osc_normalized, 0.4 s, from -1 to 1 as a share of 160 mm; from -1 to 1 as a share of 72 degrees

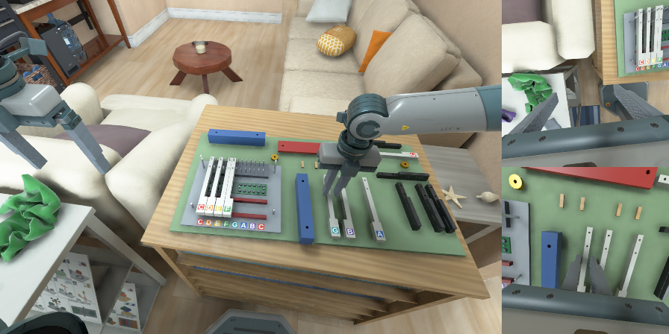R 508 -186 50, 0 0 -100, 0 -100 0, 20. L 395 400 236, 0 0 -100, 0 -100 0, 128. Base. Camera 131 8 586, 64 6 -77, 9 -100 0

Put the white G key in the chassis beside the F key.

[0.000, -0.003, -0.072, 0.000, 0.000, 0.000, 0.69, 0.000, 0.000, 0.000, 0.000, 0.000, 0.000, -1.00, 0.000, 0.000, 0.000]
